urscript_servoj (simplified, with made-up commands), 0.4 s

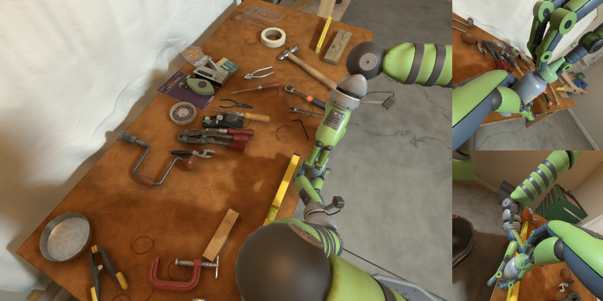R joints -17 79 45 50 -25 71 -79, 587 258 226, 1 1 -100, -61 79 0, 33, tips 14 15 147, 24 64 144, 6 62 143. L joints 41 51 15 132 144 60 -132, 590 215 122, 50 -79 -36, -82 -56 8, 12, tips 11 -31 148, 22 -60 141, 6 -56 140. Torso joints 518. Camera 285 574 862, 52 -12 -85, -27 -96 -3
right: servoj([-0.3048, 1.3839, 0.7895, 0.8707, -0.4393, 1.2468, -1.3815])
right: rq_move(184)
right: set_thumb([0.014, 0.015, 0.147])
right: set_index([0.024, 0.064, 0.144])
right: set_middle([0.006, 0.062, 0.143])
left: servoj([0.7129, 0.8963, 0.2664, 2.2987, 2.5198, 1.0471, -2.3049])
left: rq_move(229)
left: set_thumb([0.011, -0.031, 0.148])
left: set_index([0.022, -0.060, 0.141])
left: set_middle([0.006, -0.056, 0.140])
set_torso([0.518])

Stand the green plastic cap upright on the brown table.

right: servoj([-0.3230, 1.3964, 0.7954, 0.8183, -0.4344, 1.3166, -1.4171])
right: rq_move(216)
right: set_thumb([0.018, 0.031, 0.148])
right: set_index([0.021, 0.051, 0.140])
right: set_middle([0.006, 0.058, 0.142])
left: servoj([0.7120, 0.8907, 0.2667, 2.2955, 2.5192, 1.0279, -2.2954])
left: rq_move(255)
left: set_thumb([0.017, -0.065, 0.141])
left: set_index([0.019, -0.037, 0.133])
left: set_middle([0.005, -0.049, 0.138])
